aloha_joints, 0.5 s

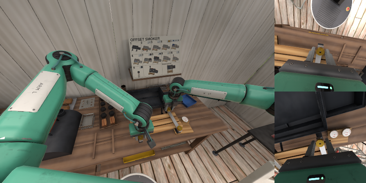R joints 92 40 -102 105 -92 79 -129, 564 -171 164, 0 0 -100, 24 -97 0, 36. L joints 102 16 -112 128 -93 68 129, 353 11 164, 0 0 -100, -31 95 0, 36. Torso joints 640. Base. Head 6 41. Camera 140 8 679, 75 8 -66, 10 -99 0
[1.773, 0.273, -1.955, 2.240, -1.620, 1.193, 2.255, 0.32, 1.605, 0.694, -1.786, 1.833, -1.598, 1.378, -2.249, 0.33, 0.640, 0.000, 0.000, 0.000, 0.103, 0.715]

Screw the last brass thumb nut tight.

[1.772, 0.272, -1.954, 2.238, -1.619, 1.192, 2.532, 0.00, 1.602, 0.696, -1.783, 1.836, -1.604, 1.375, -2.526, 0.00, 0.640, 0.000, 0.000, 0.000, 0.102, 0.716]
